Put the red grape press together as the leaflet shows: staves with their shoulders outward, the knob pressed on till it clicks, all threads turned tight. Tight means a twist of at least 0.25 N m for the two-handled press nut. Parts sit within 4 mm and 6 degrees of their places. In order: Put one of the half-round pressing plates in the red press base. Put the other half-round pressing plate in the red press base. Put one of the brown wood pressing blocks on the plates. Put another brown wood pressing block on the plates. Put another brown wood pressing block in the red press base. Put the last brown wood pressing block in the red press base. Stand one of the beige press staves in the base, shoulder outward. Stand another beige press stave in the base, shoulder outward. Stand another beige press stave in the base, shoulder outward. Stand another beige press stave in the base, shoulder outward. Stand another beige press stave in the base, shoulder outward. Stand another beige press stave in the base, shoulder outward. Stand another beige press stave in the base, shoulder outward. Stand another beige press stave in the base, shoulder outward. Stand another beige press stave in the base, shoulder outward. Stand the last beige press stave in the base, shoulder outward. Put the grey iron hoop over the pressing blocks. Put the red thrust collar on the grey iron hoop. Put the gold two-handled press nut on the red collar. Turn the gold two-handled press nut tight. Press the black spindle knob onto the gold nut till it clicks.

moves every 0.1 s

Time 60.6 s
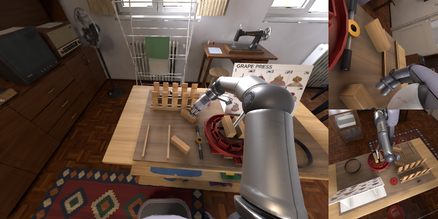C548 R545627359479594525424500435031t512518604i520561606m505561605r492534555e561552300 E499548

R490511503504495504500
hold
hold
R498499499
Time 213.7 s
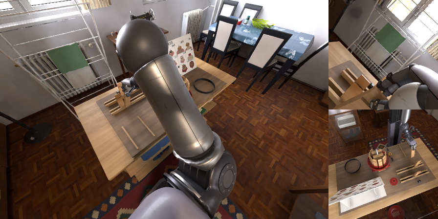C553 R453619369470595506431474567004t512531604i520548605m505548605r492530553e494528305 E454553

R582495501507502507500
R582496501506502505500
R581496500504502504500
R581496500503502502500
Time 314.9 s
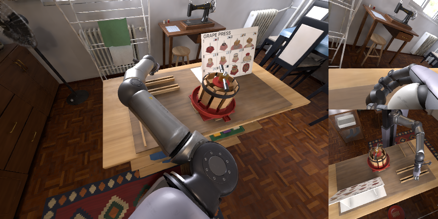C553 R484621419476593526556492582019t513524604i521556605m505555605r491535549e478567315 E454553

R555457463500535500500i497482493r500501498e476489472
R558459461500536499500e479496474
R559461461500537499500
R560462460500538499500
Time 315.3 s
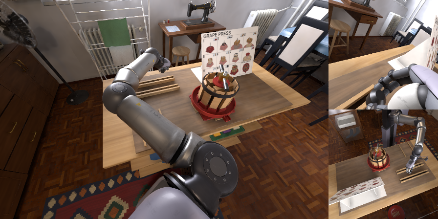C553 R502608408487594533583492555019t513523604i521555605m505555605r491536547e471564307 E454553

R560462460500538499500
R560463460500538499500
R559463461500538499500e501500501
R560464461500538499500e506501509
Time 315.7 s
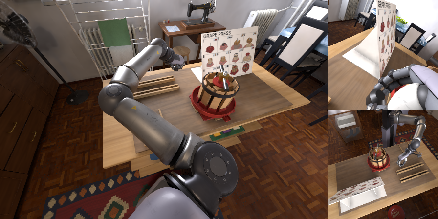C553 R522596396502593536598492517019t513523604i521555605m505555605r491536547e470563305 E454553

R560464461500538499500
R560464461499538500500
R560464461499539500500
R560465461499539500500
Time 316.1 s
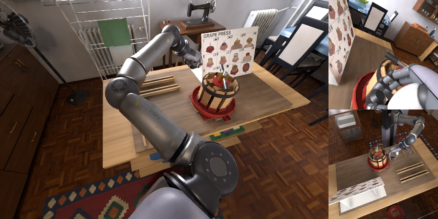C553 R539586385514594532598492481019t513523604i521555605m505555605r491536547e474561309 E454553

R560466461500539499500e527493526
R560469462500538499500e531493527
R558472463500536499500e535495529
R553480467500533499500e535494526
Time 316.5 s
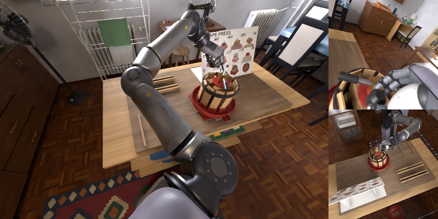C553 R560576372527594522579492439019t513523604i521555605m505555605r491536547e483558317 E454553

R546487471499528499500e533495522
R534495478500521500500e526499517
R523500485500514500500e518502512
R512502491500508500500e510503507
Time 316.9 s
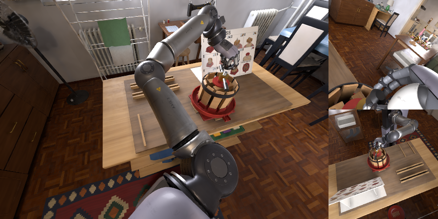C553 R571574365531594516564492423019t513523604i521555605m505555605r491536547e491557323 E454553

hold
hold
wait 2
R500500499
R500502500499500501500
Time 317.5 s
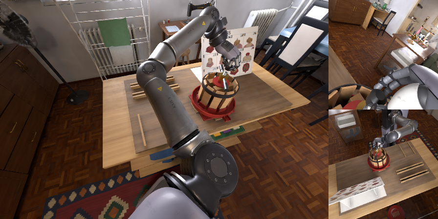C553 R572575364532594514561491421019t513523604i521555605m505555605r491536547e493558324 E454553

R499504500498500502500
R499506500
R499506500
R499507499
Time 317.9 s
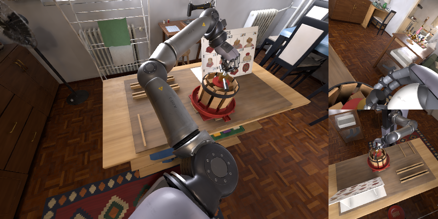C553 R572576365530594513561491421019t513523604i521555605m505555605r491536547e493558324 E454553

R499507499
R499507499
R500507499
R500505499
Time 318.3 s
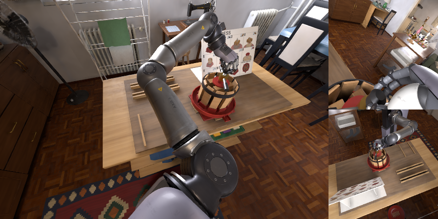C553 R572579365530594513561491421019t513523604i521555605m505555605r491536547e493559324 E454553

hold
hold
hold
R499503499499500500500
R499507499
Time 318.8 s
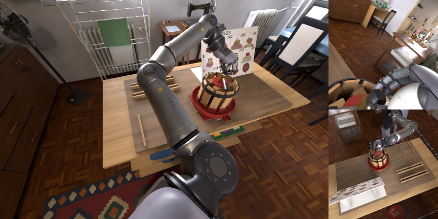C553 R572580365530594512561491421019t513523604i521555605m505555605r491536547e493560324 E454553

R499509499
R499509499
R499509499500500501500
hold
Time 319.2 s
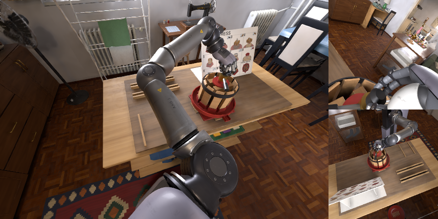C553 R572581365531594512561490422019t514524604i521555605m505555605r491536547e492561325 E454553

R500505500
R500501500
R500499500t501533485i496481493
R500497500
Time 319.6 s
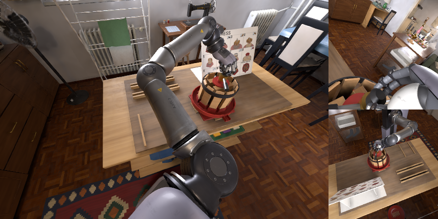C553 R572581365530595512561490422019t514524604i521555605m505555605r491536547e492560325 E454553

hold
R499497499
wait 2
Rt503532486i497482493m500483492
Rt501516495i499491498m500492497
R500498499t500499500i501500500m499500500
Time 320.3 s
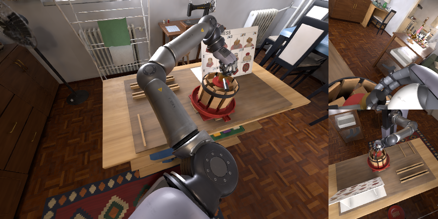C553 R572581365530595512561490421020t512523604i519556605m505555605r491536547e492560324 E454553

Rt500499500i501502500m500502500
R500498499t500498500i500503500m500503500
R500497499t500497500i499503500m500503500
R500495499t500491500i499508500m500508500r500499502
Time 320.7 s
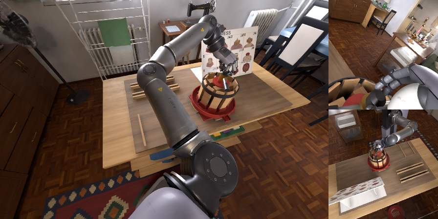C553 R572581365530595512561490422026t512520604i520559605m504559606r491536547e493560324 E454553

R500491499m501508499r500499504
R498486498t500494500i500504500m501505499r500499504
R488483493498501501500t500498500r500499505
R475481487497501502500r500499504
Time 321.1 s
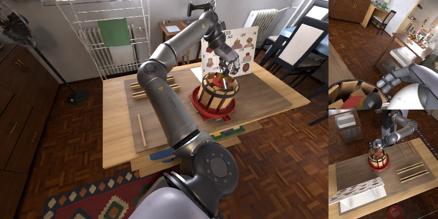C553 R571577364530595511561490421040t512513605i520565605m505566605r491534552e493558324 E454553

R457479478495501504500r500499504e476494483
R444478472495501506500r500500502e468494475
R442479469495501506500e467494472
R447482470496501506500e470494472
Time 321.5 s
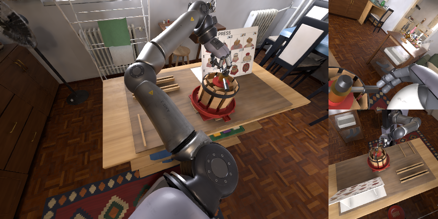C553 R556571357525597506561489421040t512512605i520565605m505566605r491534555e484556317 E454553

R460486475497500505500e477495477
R472490482
R484494489
hold
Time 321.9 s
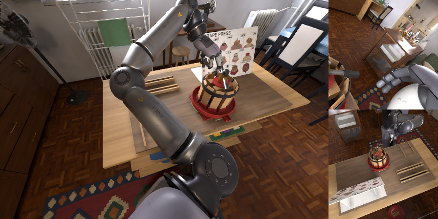C553 R545567351521598504562490422040t512512605i520565605m505566605r491534555e478555311 E454553

hold
hold
hold
hold
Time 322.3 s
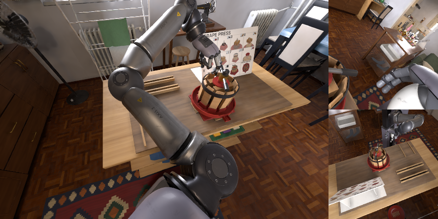C553 R545567350521598504561490422040t512512605i520565605m505566605r491534555e477555311 E454553

hold
hold
hold
hold
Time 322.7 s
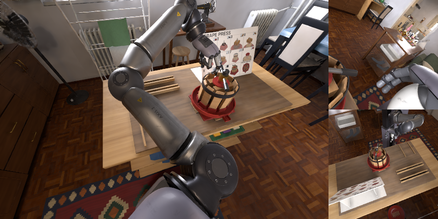C553 R545567350521598504561490422040t512512605i520565605m505566605r491534555e477555311 E454553

done
